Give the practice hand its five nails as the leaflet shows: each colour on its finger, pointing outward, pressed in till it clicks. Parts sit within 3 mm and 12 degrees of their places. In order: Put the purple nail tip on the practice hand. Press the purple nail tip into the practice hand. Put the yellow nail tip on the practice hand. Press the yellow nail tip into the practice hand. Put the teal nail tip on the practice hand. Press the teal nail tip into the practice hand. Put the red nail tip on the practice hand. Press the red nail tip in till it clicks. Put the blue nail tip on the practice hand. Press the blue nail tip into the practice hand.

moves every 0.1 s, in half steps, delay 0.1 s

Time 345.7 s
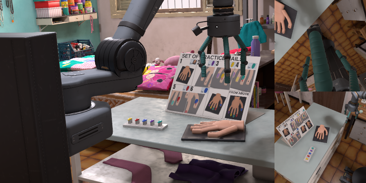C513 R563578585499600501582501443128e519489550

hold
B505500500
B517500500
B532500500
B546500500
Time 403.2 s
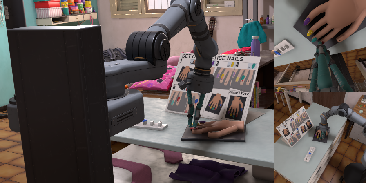C513 R547635656481598505595520474007e538523616

hold
R500502500
R500508500
R500514500
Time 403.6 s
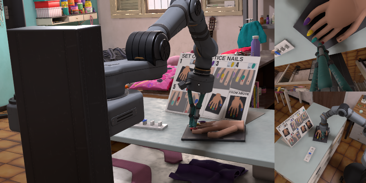C513 R547635656481598505595520474002e538523616

R500518500
R500518500
R498516500
hold
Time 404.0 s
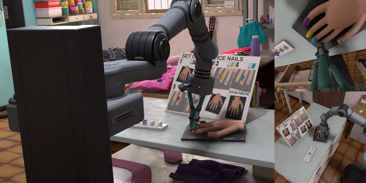C513 R547637656481598506595519474002e539525616

hold
R500500500
R496484502500498500525
R485464513502488498500
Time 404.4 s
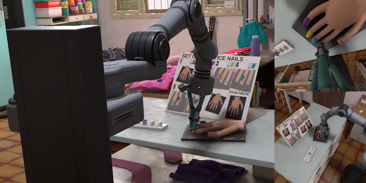C513 R547637656481598505595519474002e538524616

R466452527502474496500
R439456549504454494500
R417468568503436492500
R407480577503426490500
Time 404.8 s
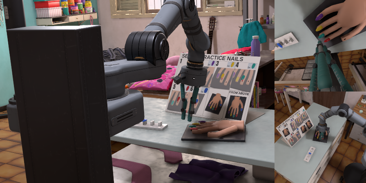C513 R540628662483599504598517494022e531519619

R407490577503426490500
R407502575501426492500
R407512577499426492500
R407524577499426492500
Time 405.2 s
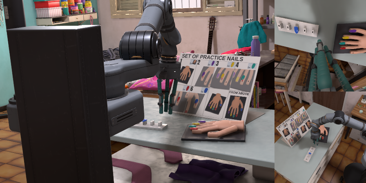C513 R519626678489599499587510549027e514523631

R411528573500430494500
R434526553500448496500
R460522533502466498500
R485512515502484498500
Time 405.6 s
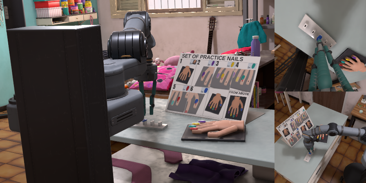C513 R501631693496600493553508585027e497537644

hold
hold
hold
hold
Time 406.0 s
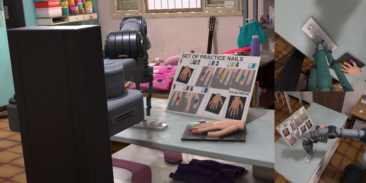C513 R499633695497600494547507588027e494539645

hold
hold
R500510502500500502500
R500520500
R500524500
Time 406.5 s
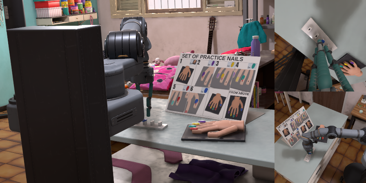C513 R499634695496600494547507588027e494540645

R500520500
R500514500
R500508500
R500504500
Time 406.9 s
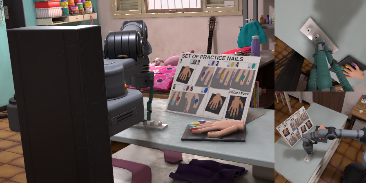C513 R499638695496600494547507588027e494543645

hold
R500500500500500500490
hold
hold
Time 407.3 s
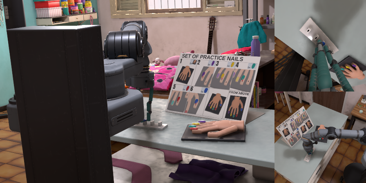C513 R499638695496600494547507588023e494543645

hold
hold
hold
R500500500500500500506
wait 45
R500490500
R502478500500502500500
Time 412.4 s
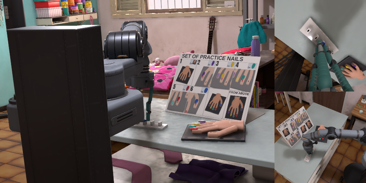C513 R499638695496600494547507588021e494543645

R509466491500506500500
R523462480500514500500
R549464460500530500500e546444465
R572466441500544500500e563436451
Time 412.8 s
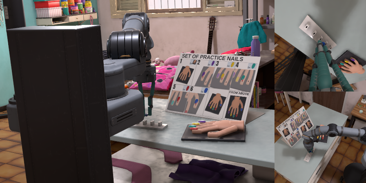C513 R502631692496600495554506584021e497536643

R585472430500550500500e568438445
R589478425500554500500e568444443
R589484423500556500500e568454441
R589490423498556502500
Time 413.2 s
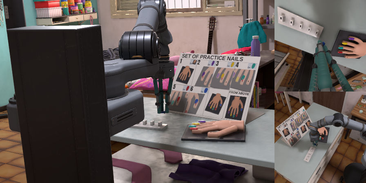C513 R521625677496600498582505557021e511523632

R591498423498556502500
R593504423500556500500
R591510425500556500500
R589514425498554502500
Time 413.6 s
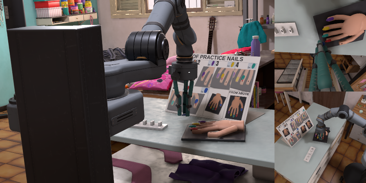C513 R541625660494600500598506517021e526516619

R585518430498552502500
R576518436498546500500
R553516454500532500500
R530512474500520500500
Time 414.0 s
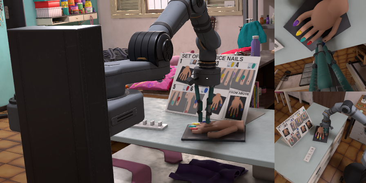C513 R559629645493600501598507480021e539516609

R513508489
hold
hold
hold
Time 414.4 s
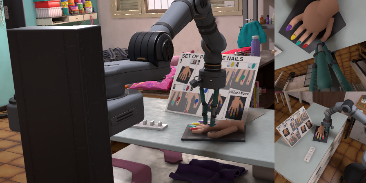C513 R561630643493600502596507474021e542517607

hold
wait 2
R496506498498496506500
R490512499497492510500
R490518501497494508500
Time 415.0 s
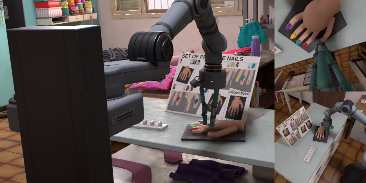C513 R560631643490599501597510476021e542518608

R494520502
R496518500
R498514500
R500510498
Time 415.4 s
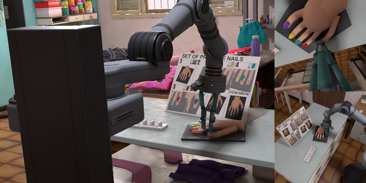C513 R559635643487599499597512478021e543521609

R500508500
hold
hold
R500502500
R500502500500500500490
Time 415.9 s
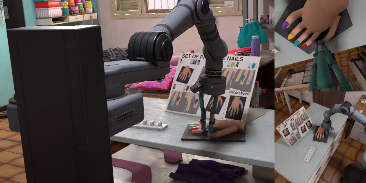C513 R559636643488599499597512478021e544522610

hold
hold
hold
hold
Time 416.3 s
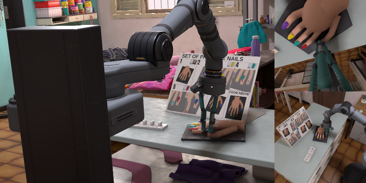C513 R559636643488599499597512478020e544522610

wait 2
R500506500
R500512500
R500514500
R500516500
R500516500500500502500
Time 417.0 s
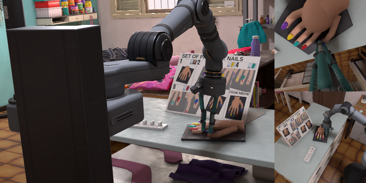C513 R559637643488599500597512478020e544523610

hold
hold
R500514500
R500516500
R500512500
